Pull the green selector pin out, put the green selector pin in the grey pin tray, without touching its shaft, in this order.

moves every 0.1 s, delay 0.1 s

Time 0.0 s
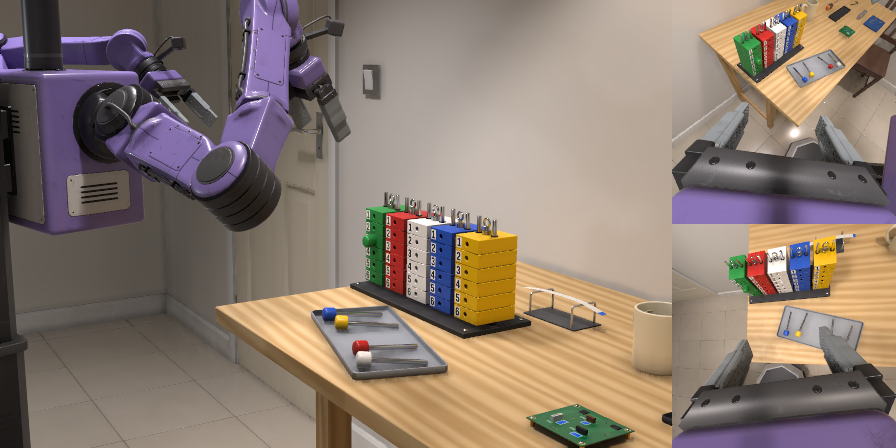C511 R491535614536583542562512423094e465544528 L429539693569566470458502409094e311507737

hold
R501501503
R502503507500500500496
R504506516499501501500
R506510525498501501495
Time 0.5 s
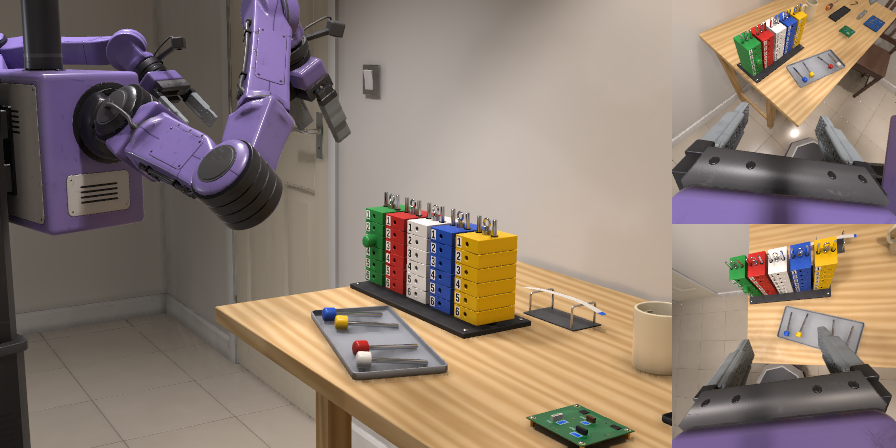C511 R492536616536584542562512422090e466543528 L429539693569566470458502409094e311507737

R508515537498502501500
R510519546498502501494
R510523552498503502500
R510525555497502502495
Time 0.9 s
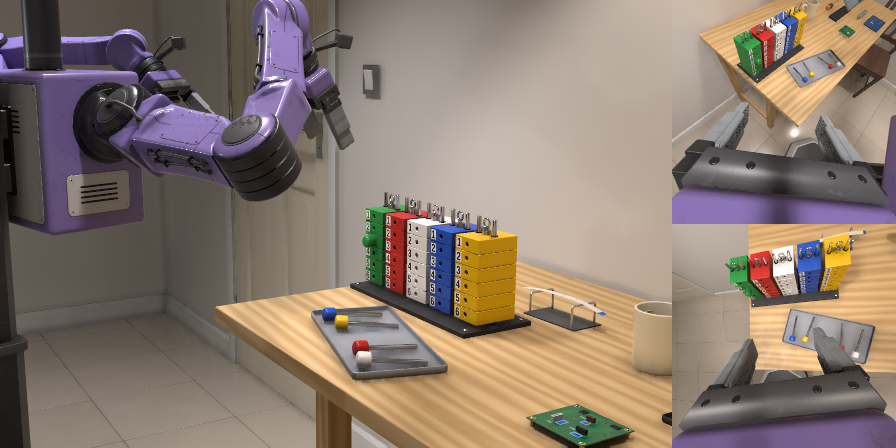C511 R495542630535586538559511420079e474532534 L429539693569566470458502409094e311507737

R509528556497502502500
R508528556498502501495
R507530556498503501500
R506532554498503502494
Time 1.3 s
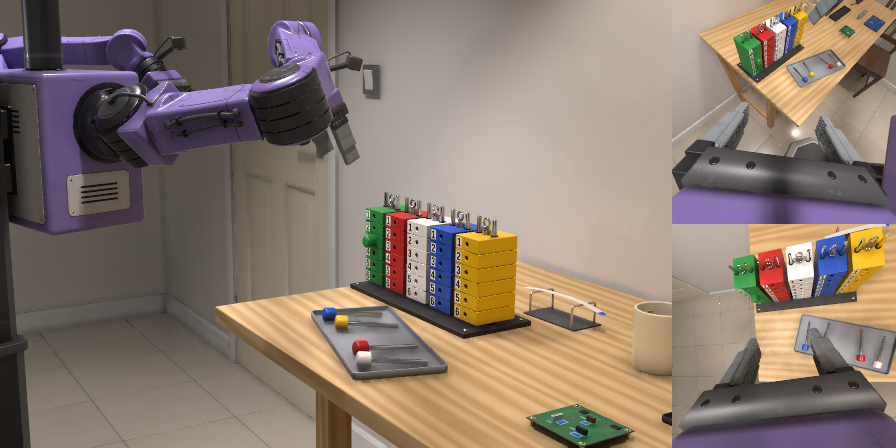C511 R498552649534588533557509418069e484517548 L429539693569566470458502409094e311507737

R505535553498503502500
R505537551498503502494
R504540548498502502500e514493555
R504543545498502502496
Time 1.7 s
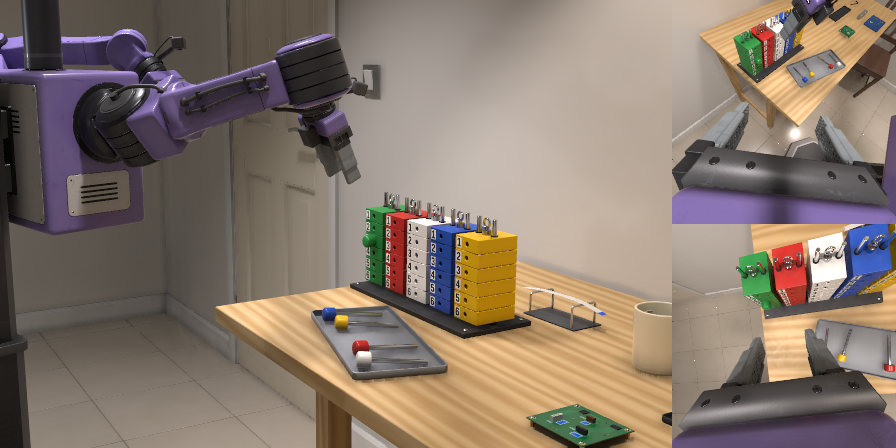C511 R500564667533590528553507416057e490509568 L429539693569566470458502409094e311507737

R503545538498502502500
R503543531498503501500
R503539522499502501500
R503533515499502501497
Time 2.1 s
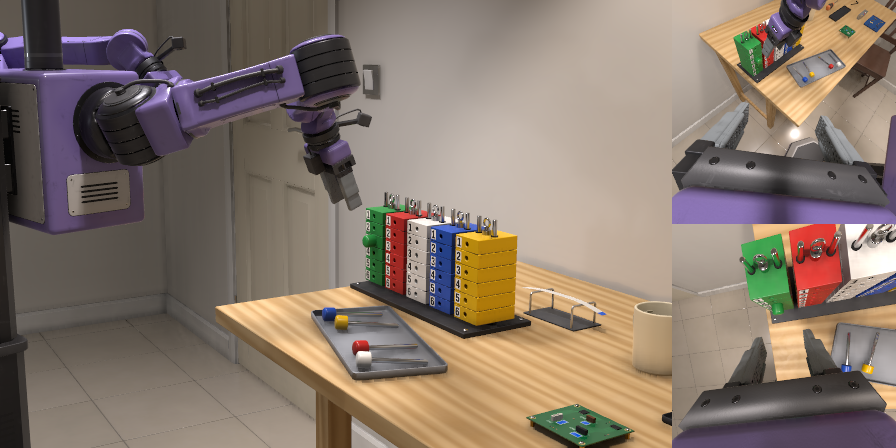C511 R502580679532592524551506414053e492511584 L429539693569566470458502409094e311506737

R502526508
R502518504e502509508
R501511501e502509502
R500504501500500500500e501505501
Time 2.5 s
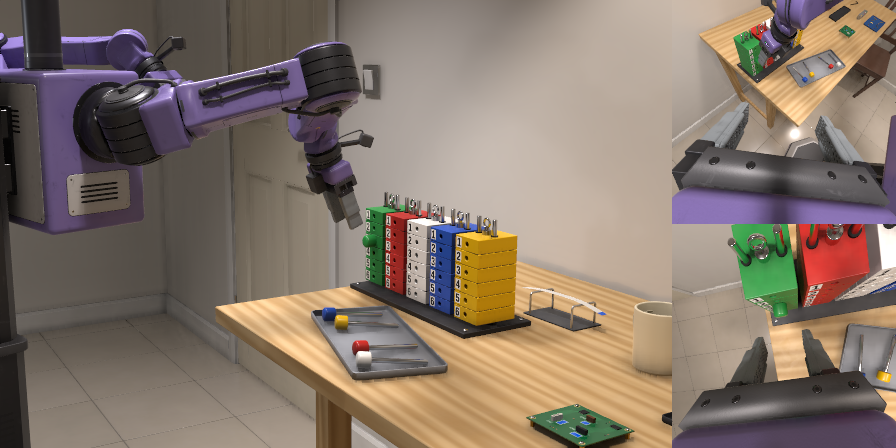C511 R502587681531592524550505413050e493513588 L429539693569566470458502409094e311507737

R500502500
hold
hold
hold
R503503502
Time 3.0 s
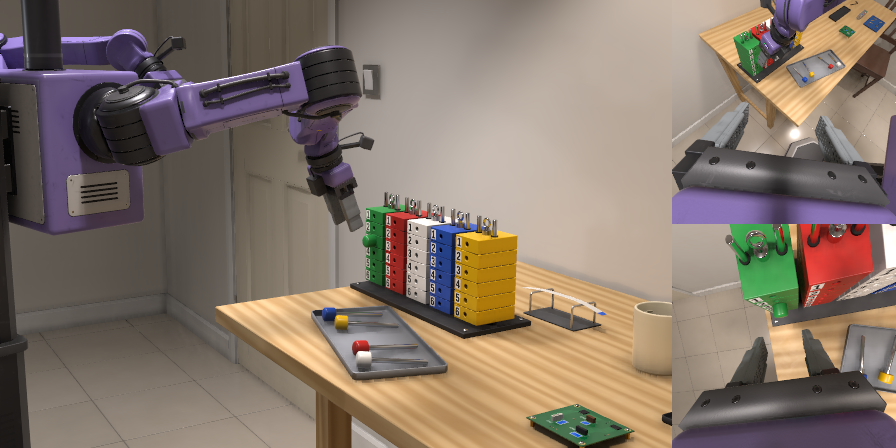C511 R502588681531592523550505413050e493514588 L429539693569566470458502409094e311507737

R506508504500500500497
R513515508
R517521512
R519523512
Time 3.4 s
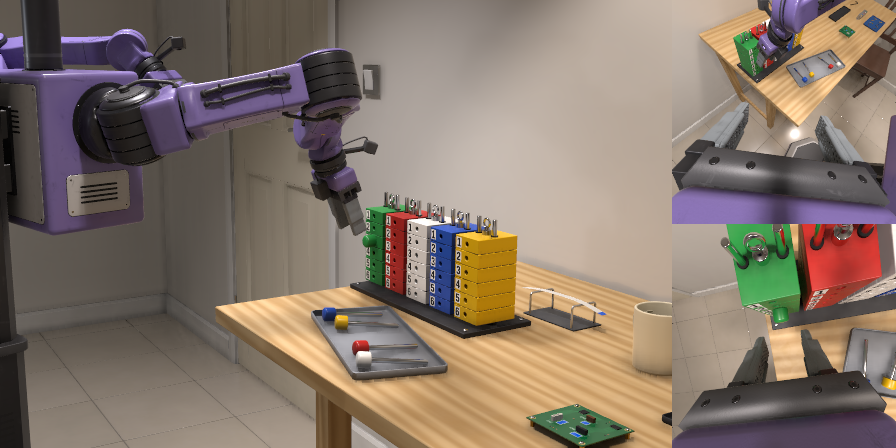C511 R506592684531592523550505413047e493516591 L429539693569566470458502409094e311507737

R516521511
R512516508
R508511505
R504505503
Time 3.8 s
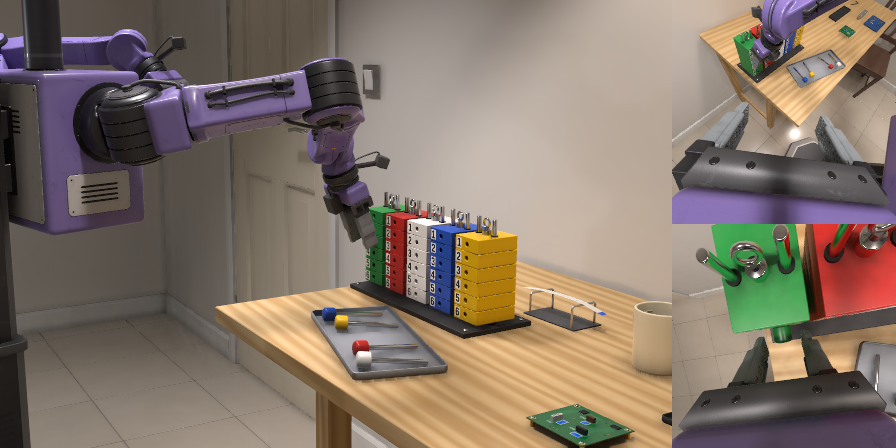C511 R511598687531592523550505413047e493519595 L429539693569566470458502409094e311507737

hold
hold
R500500500500500500460
R500500500500500500460
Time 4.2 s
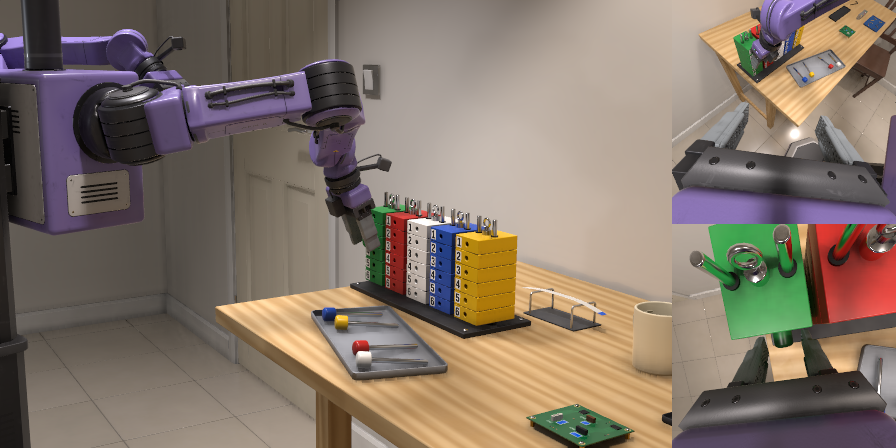C511 R511599687531592523550505413026e493519596 L429539693569566470458502409094e311507737

R500500500500500500474
R500500500
hold
R496500497
R490500494
R480500489e501499490
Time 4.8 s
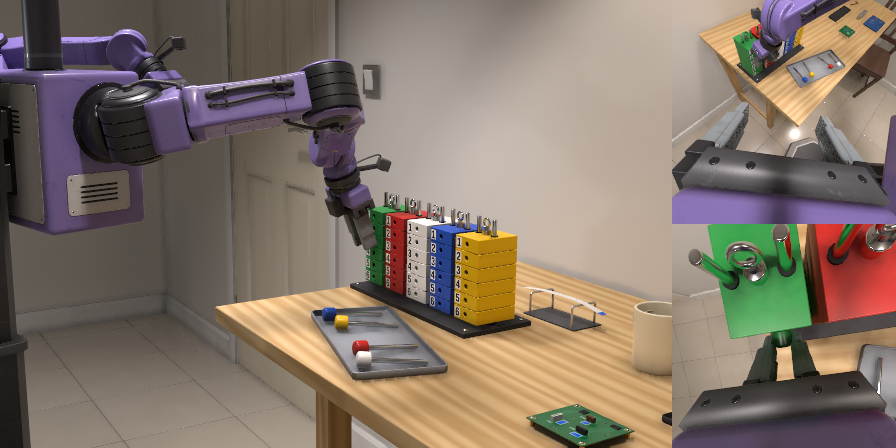C511 R510599687531592524550505413023e493519595 L429539693569566470458502409094e311507737

R472500484e502500485
R466500480e501497485
R463499478e501495484
R462499478
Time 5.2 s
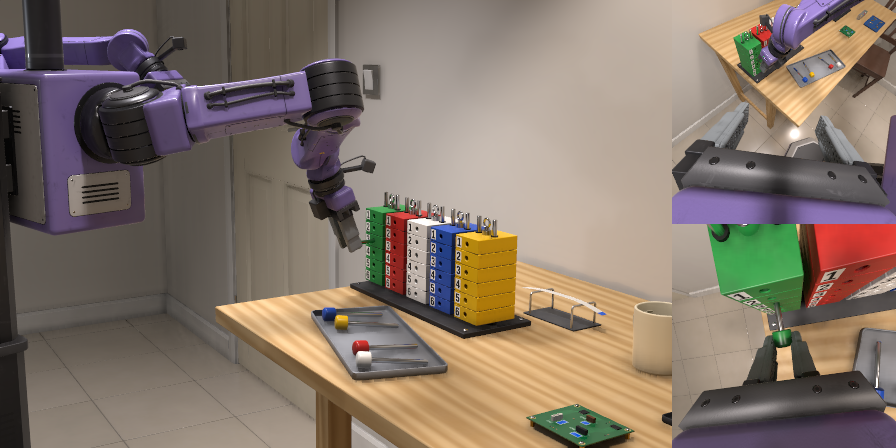C511 R501599681532592524550505413023e494518590 L429539693569566470458502409094e311507737

R463500478
R468500481
R472501484
R479500488
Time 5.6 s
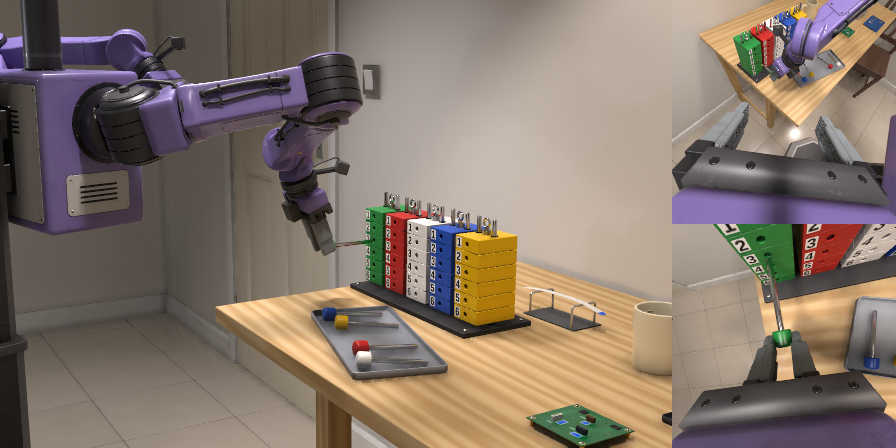C511 R489599674531592524550505413023e494516587 L429539693569566470458502409094e311507737

R485500492
R492499495
hold
hold
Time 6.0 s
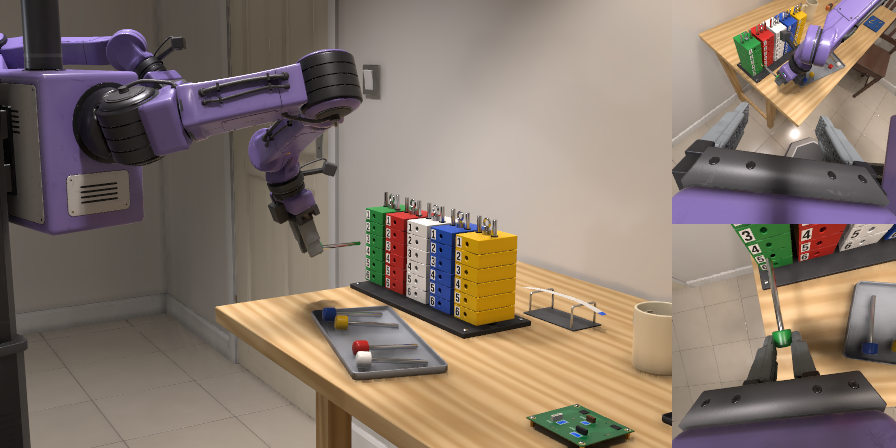C511 R485599672531592523550505413023e493515586 L429539693569566470458502409094e311507737

hold
R502501495e501505493
R503501489500501501500
R506502477500503501500
R510503466499505501500
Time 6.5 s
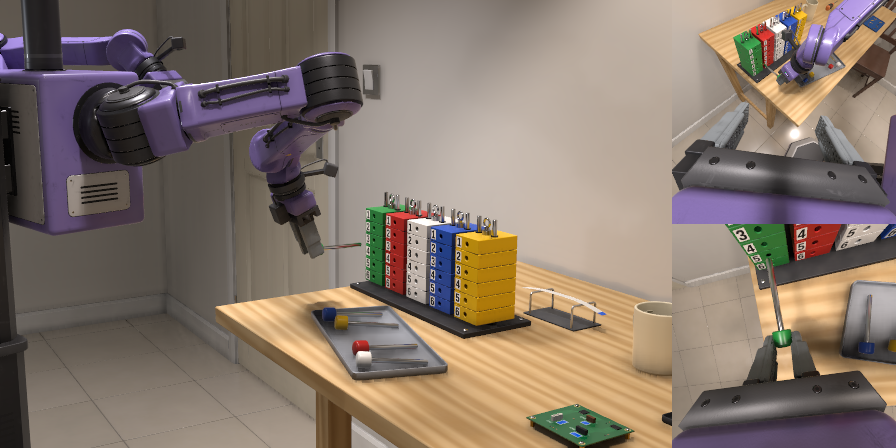C511 R486599669530592523549506413023e494517582 L429539693569566470458502409094e311507737

R514504453498506501500
R517505445497507501500
R518506439497508501500e487519436
R518507437497509501500
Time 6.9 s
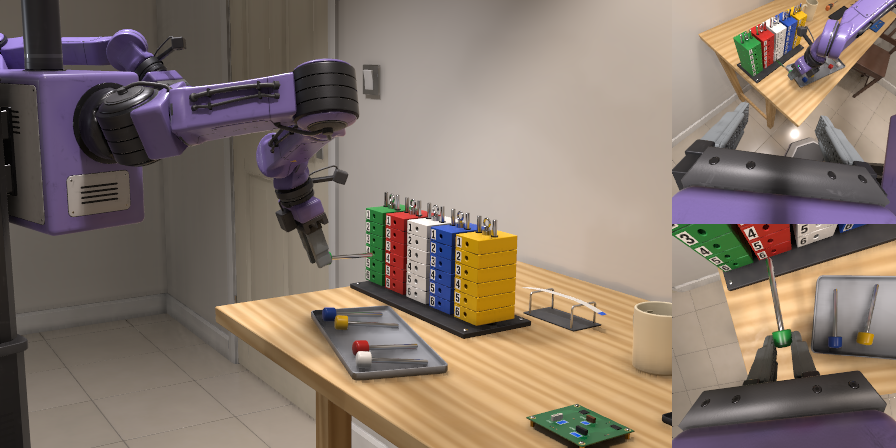C511 R491601651531593519542504409023e491520564 L429539693569566469458502409094e311507737

R518508436497509502500
R517510437497508502500
R515512438497508501500
R513514440497508501500
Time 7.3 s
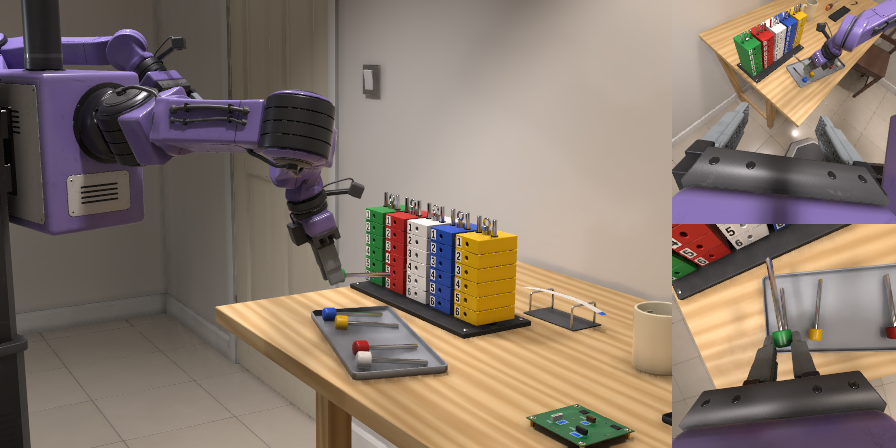C511 R497604629530594513533503405023e480531540 L429539693569566469458502409094e311507737

R510515444497507501500
R508516449497506501500
R505516458498505500500
R503514466498504500500
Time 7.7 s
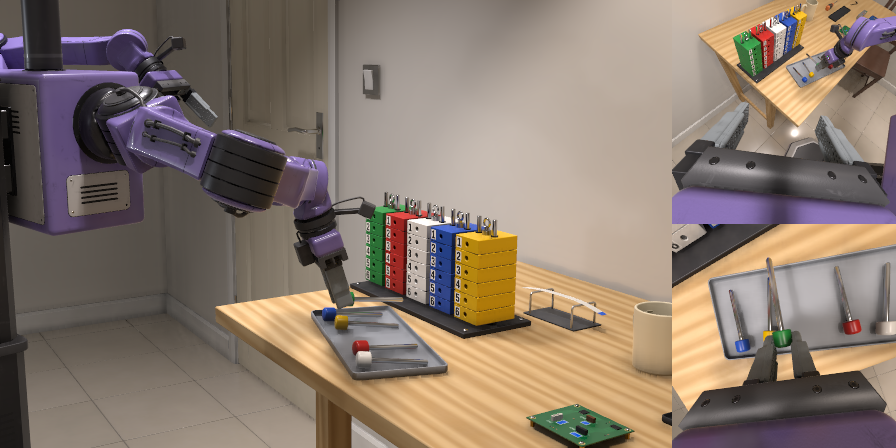C511 R500609611530595509525501403023e464541526 L429539693569566470458502409094e311507737

R501511477
R500508485
R500504492
hold
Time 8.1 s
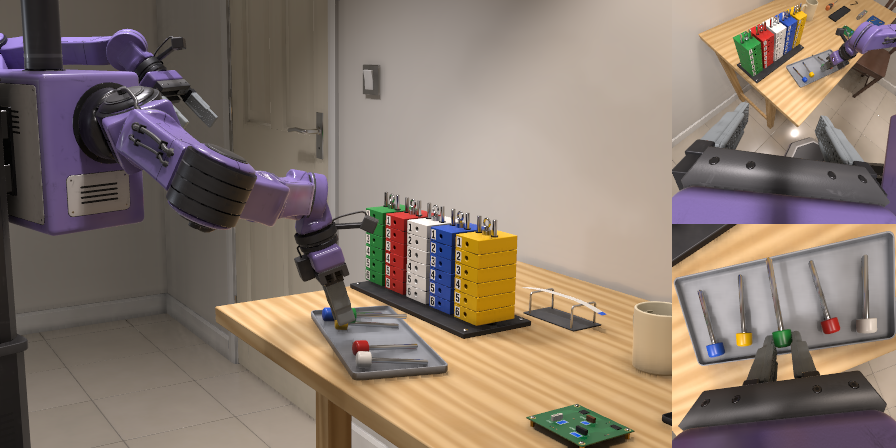C511 R500613604530595507523500403023e458544522 L429539693569566470458502409094e311507737

hold
R500500500
hold
R500501500
R500504500
R500509500
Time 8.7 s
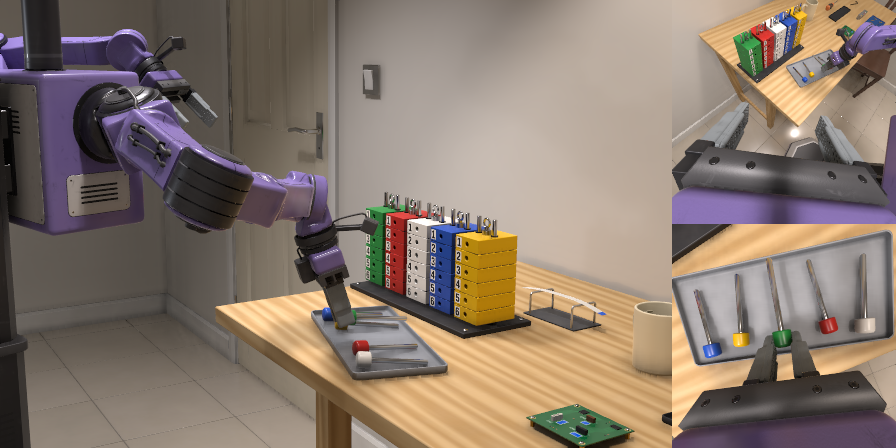C511 R500613604530595507523500403023e457544522 L429539693569566470458502409094e311507737

R499515500
R499519500
R500517500
R500512500
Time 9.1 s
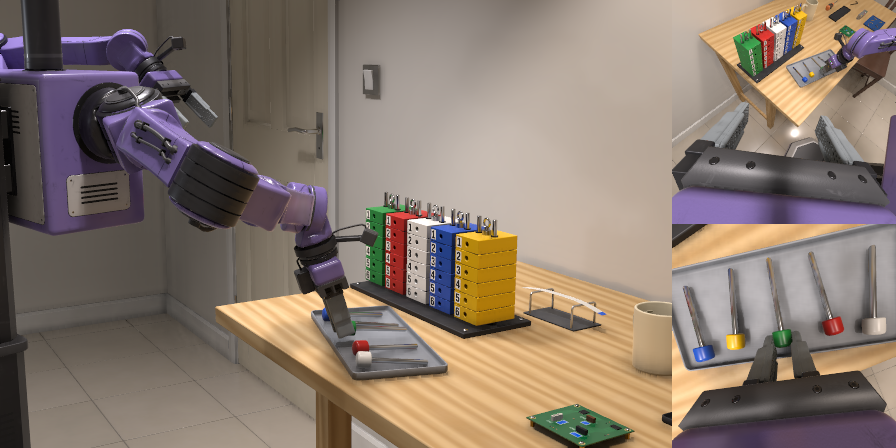C511 R500619604530595507523500403023e460543523 L429539693569566470458502409094e311507737

R500506500
hold
hold
hold
R500501500500500501515
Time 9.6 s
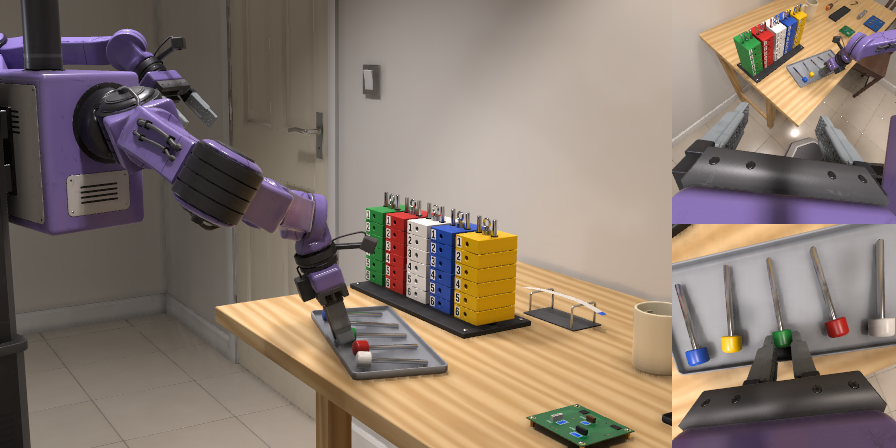C511 R500620604530595507523500403023e460543524 L429539693569566470458502409094e311507737

hold
hold
hold
R500499500
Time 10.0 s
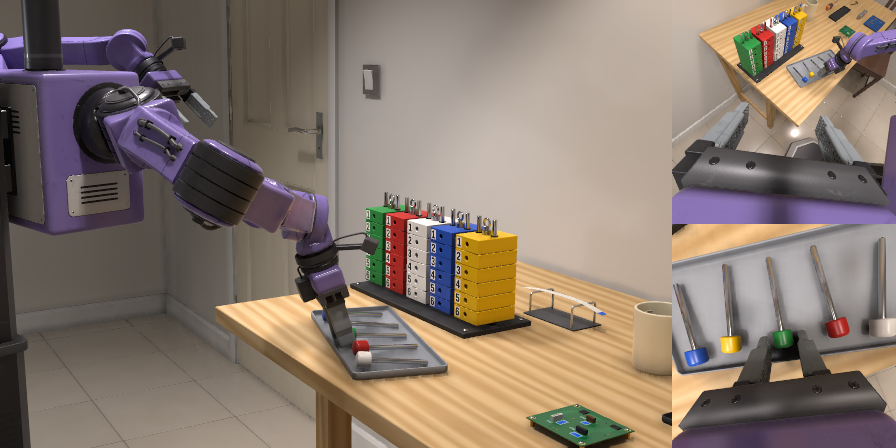C511 R500621604529595507523500403038e460543524 L429539693569566470458502409094e311507737

R500493500
R501486500500500500508
R503472501500500501500
R506460502500500502513
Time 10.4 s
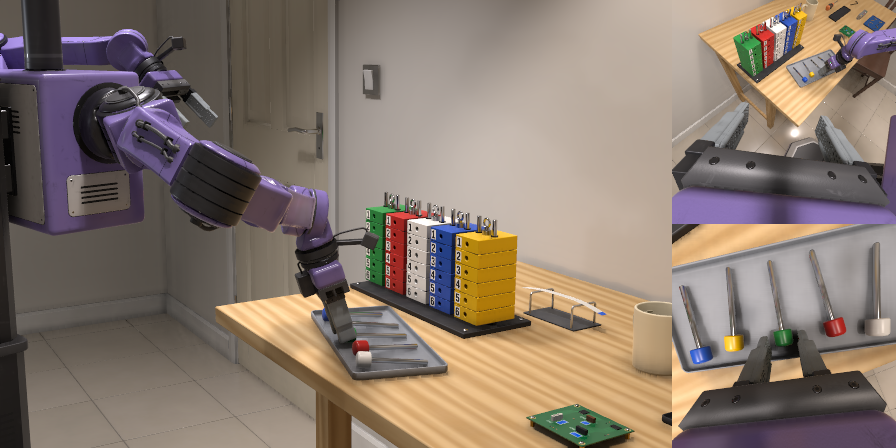C511 R500616604529595507523500403038e459543523 L429539693569566470458502409094e311507737

R511450504499500503500
R515448504499500503516
R517452505499500503500
R515460504499500503500
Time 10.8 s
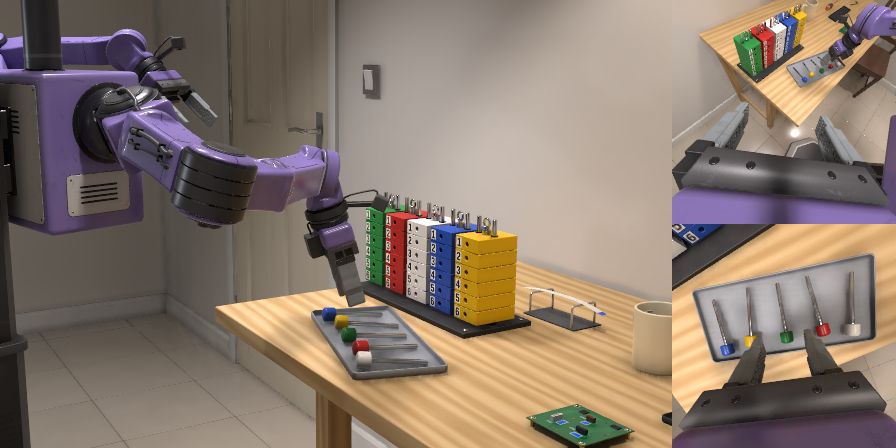C511 R504599605526596507523500403054e460542524 L429539693569566470458502409094e311507737

R511471503
R507481502499500502500
R504490501
hold
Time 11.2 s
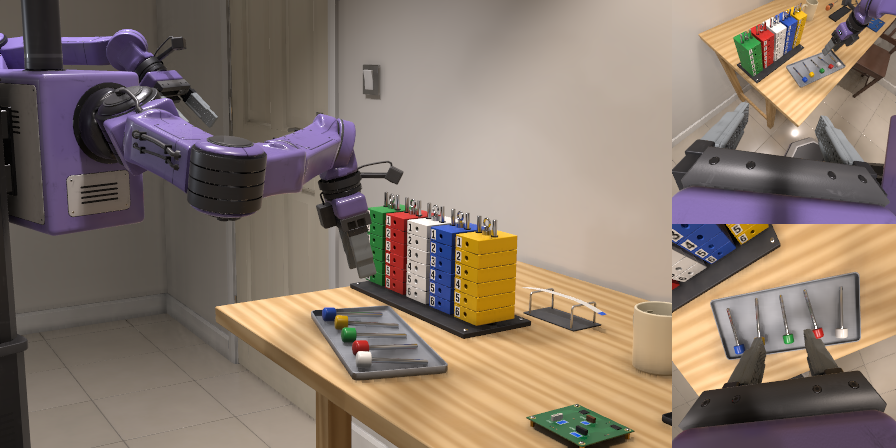C511 R508591606524597506523500403054e463541525 L429539693569566470458502409094e311507737

hold
hold
hold
hold
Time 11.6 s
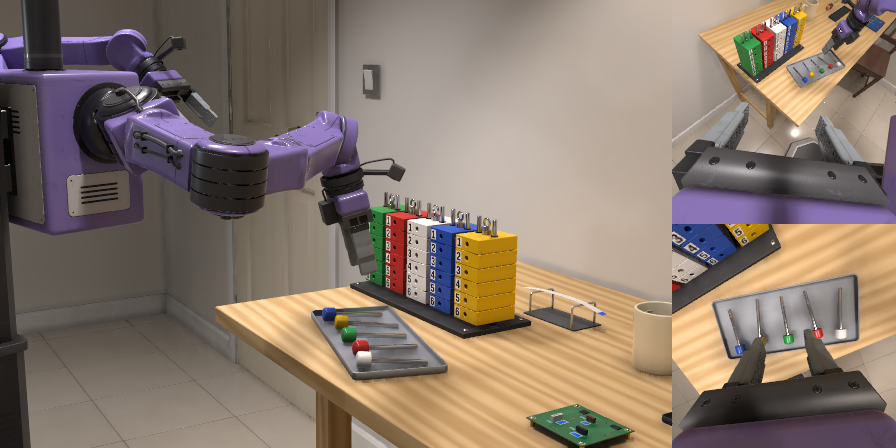C511 R508591606523597506523500403054e463541525 L429539693569566470458502409094e311507737

hold
hold
hold
hold
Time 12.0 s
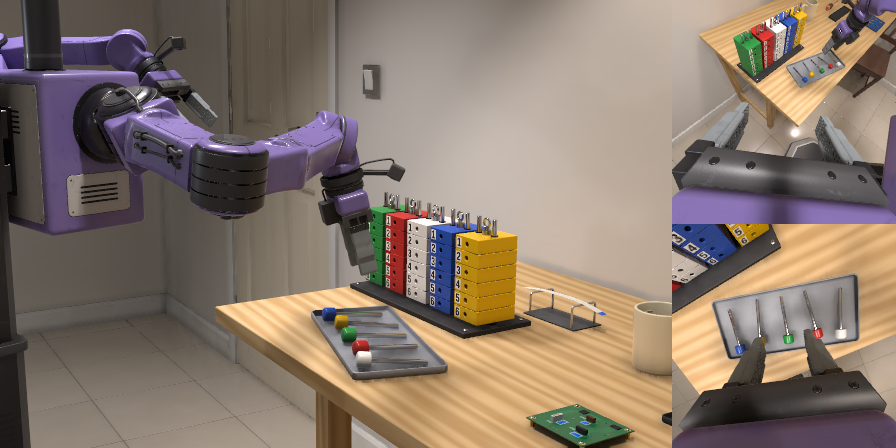C511 R508591606523597506523500403054e463541525 L429539693569566470458502409094e311507737

done
